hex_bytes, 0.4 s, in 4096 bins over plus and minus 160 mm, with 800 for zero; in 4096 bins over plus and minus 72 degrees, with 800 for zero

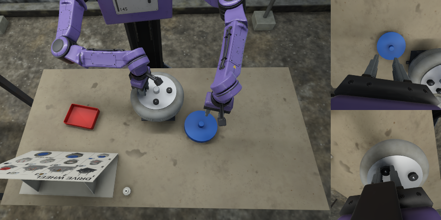R -122 791 465, 0 100 -1, 34 1 94, 24. L 169 758 331, 0 100 0, -97 0 24, 40. Base. Camera 957, -3 91 42, 100 3 0

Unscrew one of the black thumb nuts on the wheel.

8018047FF7FE8027B5FFF800800800800800800929800800800
